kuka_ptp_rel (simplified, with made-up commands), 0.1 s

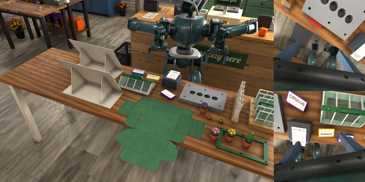R joints 117 49 -101 95 -71 97 46, 465 -246 225, -1 1 -100, 0 -100 -1, 110. L joints 118 35 -103 93 -67 92 56, 469 152 226, 0 0 -100, 0 -100 0, 110. Torso joints 359. Base. Camera 1784 -262 960, -78 -8 -62, -10 99 0

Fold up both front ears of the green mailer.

R: PTP_REL {A1 0.05, A2 0.09, A3 0.02, A4 0.14, A5 0.01, A6 0.01, A7 0.05}
L: PTP_REL {A1 0.06, A2 0.03, A3 0.02, A4 0.13, A5 0.01, A6 0.01, A7 0.10}
SET_base({forward 25.4, left 6.4, turn_left -1.81})
